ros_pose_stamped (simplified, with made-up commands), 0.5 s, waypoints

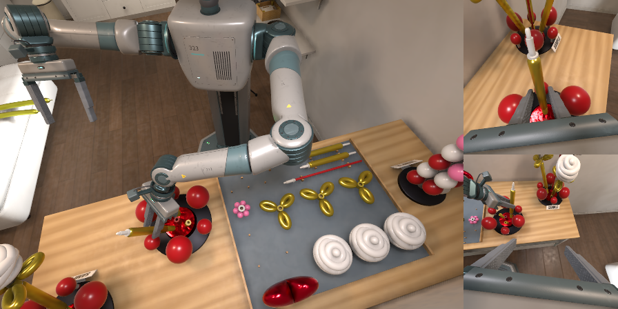R 473 -378 395, 49 9 -87, 17 -98 0, 128. L 719 -115 155, 47 -33 -82, -58 -81 0, 39. Base. Camera 832 218 882, -51 -13 -85, -16 99 -6
right_pose: {position: {x: 0.4733, y: -0.3780, z: 0.3950}, orientation: {x: -0.963, y: -0.084, z: -0.256, w: 0.023}}
right_gripper: {position: 0.1280}
left_pose: {position: {x: 0.7186, y: -0.1148, z: 0.1551}, orientation: {x: 0.908, y: -0.292, z: 0.286, w: 0.091}}
left_gripper: {position: 0.0393}
base: {forward: 0.0000, left: 0.0000, turn_left: 0.000}

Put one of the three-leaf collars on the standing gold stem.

right_pose: {position: {x: 0.4738, y: -0.3778, z: 0.3956}, orientation: {x: -0.963, y: -0.084, z: -0.256, w: 0.023}}
left_pose: {position: {x: 0.7088, y: -0.1053, z: 0.1696}, orientation: {x: 0.908, y: -0.292, z: 0.286, w: 0.091}}
